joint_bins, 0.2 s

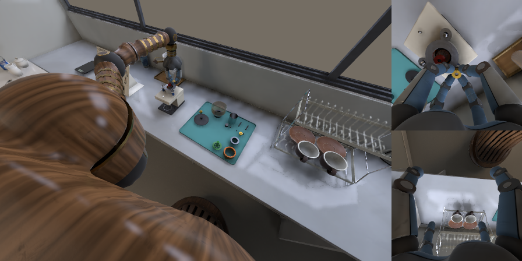R joints 102 97 -63 135 115 -104 -15, 365 -469 1303, 0 0 -100, 61 79 0, 195, tips 0 -110 179, 109 0 179, 0 109 179, -109 0 179. L joints 64 86 -91 63 87 -93 -88, 704 669 1068, -9 -1 -100, -5 100 0, 19, tips 0 20 178, 20 -1 179, 1 -19 179, -18 -1 178. Torso joints 423. Base. Camera 94 42 1656, 47 33 -82, 57 -82 0

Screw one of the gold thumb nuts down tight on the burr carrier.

128 128 128 128 129 128 128 255 128 128 128 128 128 128 128 128 128 128 128 128 128 129 126 128 130 129 54 5 128 128 128 128 128 128 128 128 128 128 128 128 127 128 128 128
